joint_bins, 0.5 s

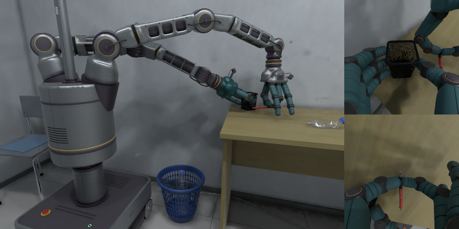R joints 58 54 -3 40 -13 68 98, 453 -993 789, -7 -4 -100, -89 -44 8, 0, tips 0 -17 208, 37 132 230, 0 11 210, -37 125 232. L joints -50 102 40 50 43 -38 6, 518 -849 823, 56 -68 -47, -77 -63 0, 71, tips 0 52 232, 37 -49 235, 0 -48 234, -37 -46 235. Torso joints 17. Camera -896 -863 1106, 91 33 -27, 33 -94 -3

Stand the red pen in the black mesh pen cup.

147 76 144 195 143 82 94 0 128 128 128 128 123 129 128 128 128 128 128 128 128 128 128 128 128 128 128 71 128 128 128 128 128 128 128 128 128 128 128 128 128
